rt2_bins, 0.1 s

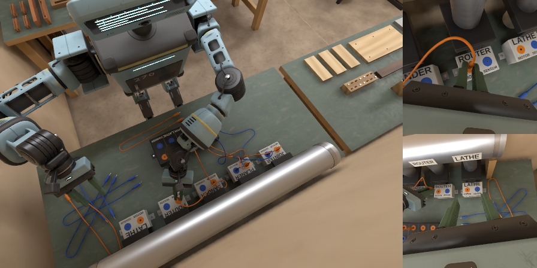R 529 -355 290, 61 10 -78, 16 -99 0, 46. L 623 -130 103, 53 -30 -79, -51 -86 -2, 11. Base. Camera 725 -95 935, -34 19 -92, 45 89 2

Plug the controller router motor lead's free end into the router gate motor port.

0 128 128 128 128 128 128 148 128 128 127 128 128 128 254 128 128 128
